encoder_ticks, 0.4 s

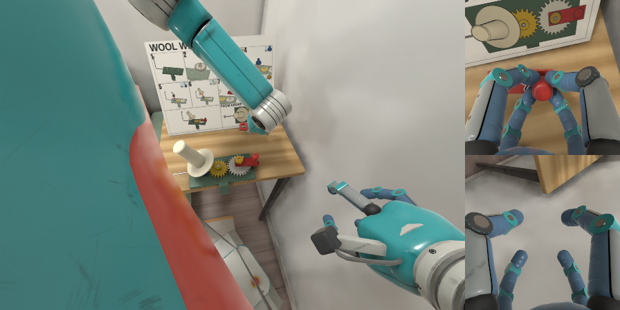R joints -4 2 -45 119 0 -74 43, 316 11 954, 46 46 -76, 88 -12 46, 56, tips 0 -35 123, 34 0 123, 0 34 123, -34 0 123. L joints 43 40 -89 87 19 -80 -92, 432 337 827, 40 50 -77, 89 -3 45, 14, tips 0 13 120, 13 0 120, 0 -14 121, -14 0 120. Torso joints 617. Base. Head 54 54. Camera 119 59 1206, 35 47 -81, 81 -59 0
1997,2074,1540,3399,2050,1212,2535,56,0,-35,123,34,0,123,0,34,123,-34,0,123,2543,2505,1032,3043,2259,1133,998,14,0,13,120,13,0,120,0,-14,121,-14,0,120,617,0,0,2048,2659,2662

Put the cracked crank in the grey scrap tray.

1997,2075,1540,3399,2050,1212,2535,56,0,-35,123,35,0,123,0,35,123,-35,0,123,2602,2650,1063,3276,2316,1042,963,0,0,-14,98,-23,0,86,0,25,81,24,0,83,617,0,0,2048,2659,2662
